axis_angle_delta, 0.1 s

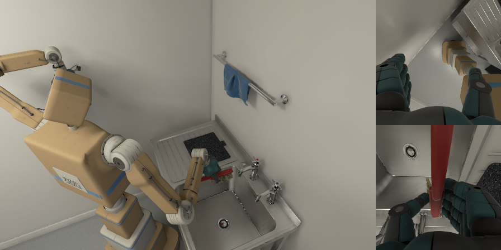R 402 -485 964, 28 -25 -93, 70 72 1, 30, tips 0 -35 180, 43 21 183, 14 21 183, -14 21 183, -43 21 183. L 280 337 1448, 0 0 -100, 0 -100 0, 156, tips 0 97 180, 43 -93 183, 14 -93 183, -14 -93 183, -43 -93 183. Camera -364 -722 2098, 67 35 -66, 41 -91 -7

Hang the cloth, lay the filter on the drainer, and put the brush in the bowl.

right position: -2.7 -2.4 -3.8; gripper: 1.5; thumb: 0.0 2.3 -0.7; index: 0.0 -1.0 -0.4; middle: 0.0 -1.0 -0.4; ring: 0.0 -1.0 -0.4; little: 0.0 -1.0 -0.4
left position: 0.0 0.0 0.0
